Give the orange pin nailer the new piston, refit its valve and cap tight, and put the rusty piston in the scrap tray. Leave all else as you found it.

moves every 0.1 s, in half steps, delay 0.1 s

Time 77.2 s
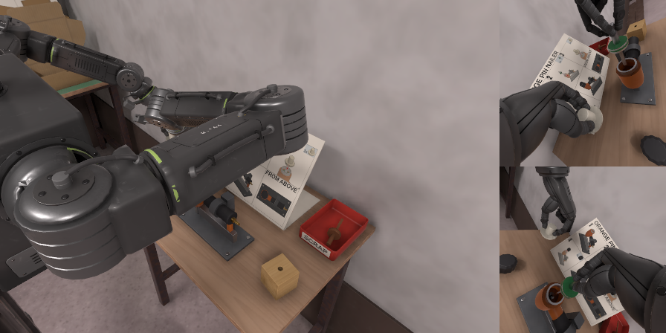C539 R461631432501600502534497594004t513531605i520544606m506550605r491536548l482535544e511567363 L442641467500600500400500500018t513478604i520448606m506446605r492464549l482466544e352567455

R499514496
hold
hold
Lt500493498i500503499m499502500
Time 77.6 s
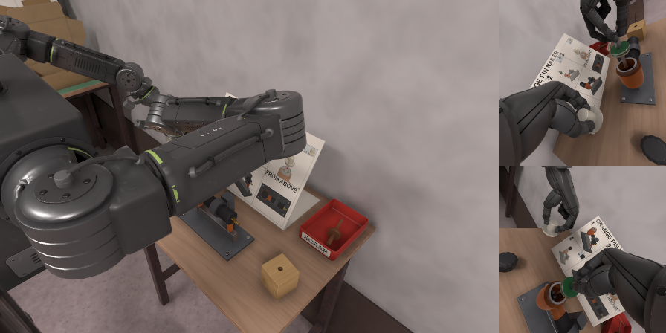C539 R461633432501600502534497594004t513531605i520544606m506550605r491536548l482535544e511569363 L442641467500600500400500500018t513478604i520448606m506446605r492464549l482466544e352567455

R500498497
hold
hold
R499504496
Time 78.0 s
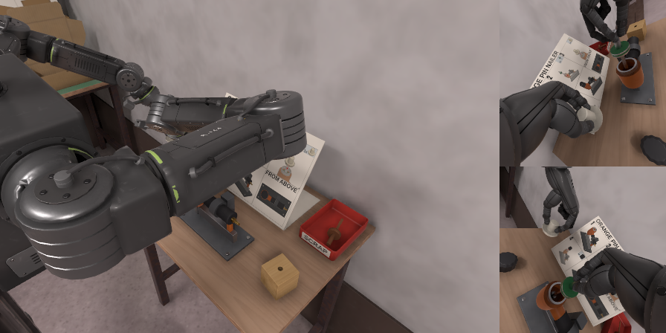C539 R461633432501600502534497594004t513531605i520544606m506550605r491536548l482535544e511569363 L442641467500600500400500500018t513477604i521447606m505445606r492464549l482466544e352567455

R498510494
R498514494 Li499504499m500503499
R499516496
R500516497
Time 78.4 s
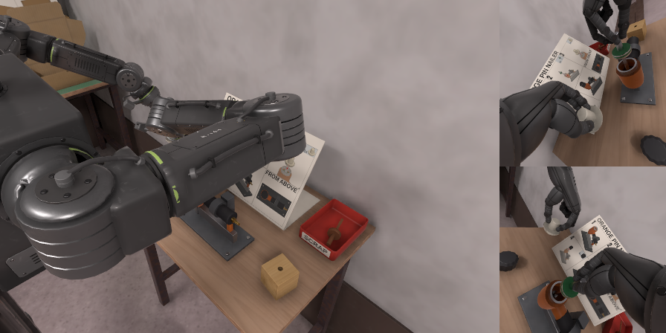C539 R461635431501600502534497594004t513531605i520544606m506550605r491536548l482535544e511570363 L442641467500600500400500500018t513477604i521447606m505445606r492464549l482466544e352567455

R500516497 Li499505499
R500514497 Lt501493498m500504498r500500499
R500512497
hold
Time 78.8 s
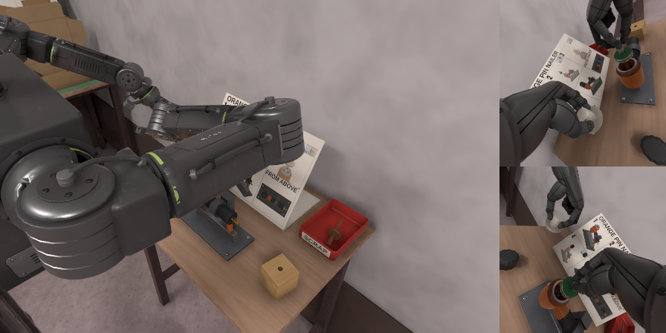C539 R461638431501600502534497594004t513531605i520544606m506550605r491536548l482535544e510572364 L442641467500600500400500500018t513477604i521448606m505446605r492464548l482466544e352567455

Ll500499499
R499500496 Lt501492498
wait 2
Lr499500499
R500498497
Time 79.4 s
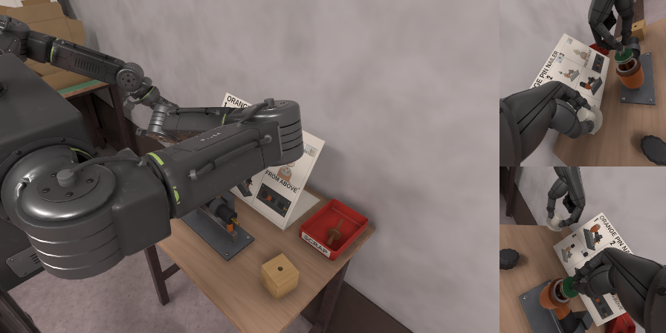C539 R461639431501600502534497594004t513531605i520544606m506550605r491536548l482535544e510573364 L442641467500600500400500500018t513477604i521448606m505446605r491464547l482465543e352567455

Rt500509497i499497499m499493497
R502504499
R503514500498500501500
R503520500497500503500
R503522500
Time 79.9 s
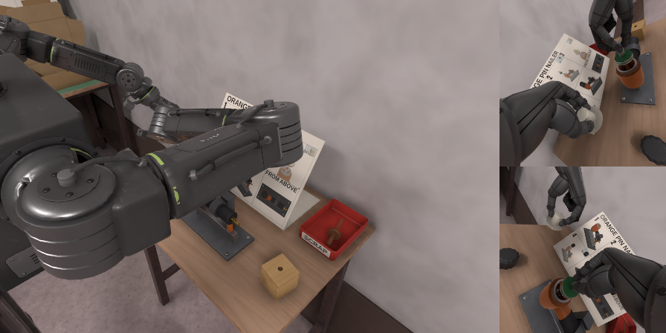C539 R461640432501600502534498594004t513531605i520544606m505550605r491536548l482535544e510573364 L442641467500600500400500500018t513477604i521448606m505446605r491464547l481465543e352567455

R502520499e494508505
R500520497
R499518496
R500516497
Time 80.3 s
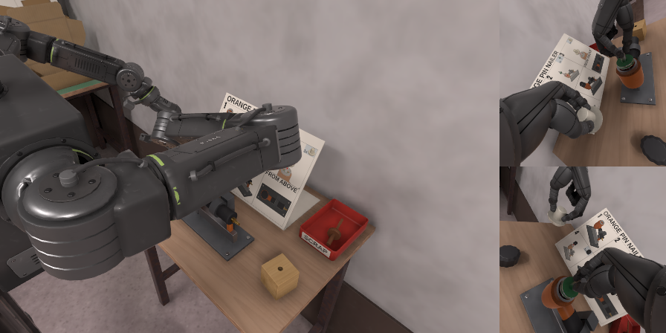C539 R461645432500600501534499594004t513531605i520544606m505550605r491536548l482535544e509576364 L442641467500600500400500500018t513477604i521448606m505446605r491464547l481465543e352567455

R500516497
R500520497
R500522497
R500526497
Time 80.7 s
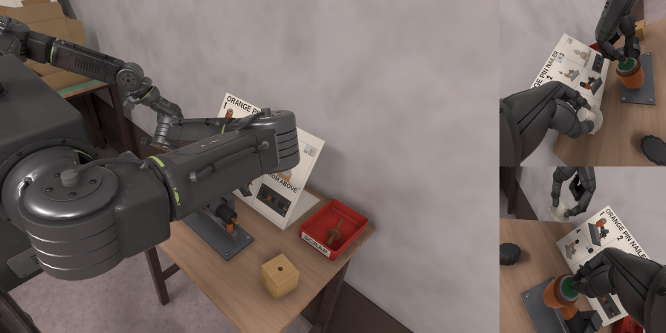C539 R461648432500600501534499594004t513531605i520544606m505550605r491536548l482535544e509577364 L442641467500600500400500500018t513477604i521448606m505446605r491464547l481465543e352567455

R499524496
R499520496
R500514497
Li498505498
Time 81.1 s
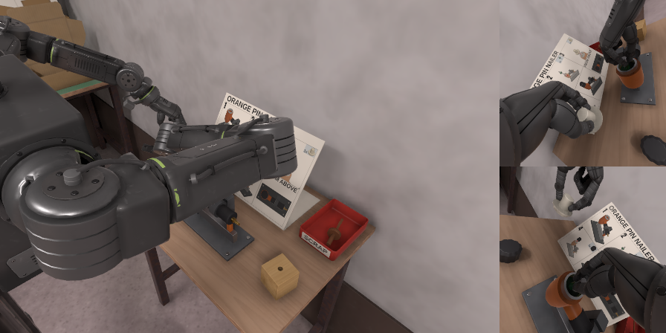C539 R461652432500600501534499594004t513531605i520544606m505550605r491536548l482535544e508580364 L442641467500600500400500500018t513477604i521448606m505446605r491464547l481465543e352567455

R499504498
hold
hold
Rt499509497i499498499m500495498
hold
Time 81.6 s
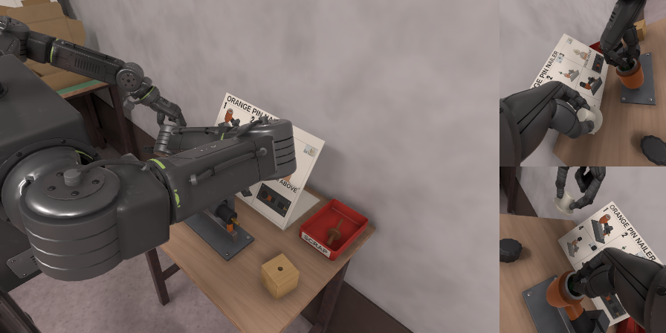C539 R461653432500600501534499594002t513531605i520542605m505550605r491536548l482535544e508581364 L442641466500600500400500500018t513477604i520448605m505446605r491464547l481465543e352567455

hold
Rt500504499i500499500m500497499
Rt501500500i501500500m500499500
Rt501499500i500501500m500501500
Rt501499500i500502500m500501500
Rt500498500i500503500m500502500
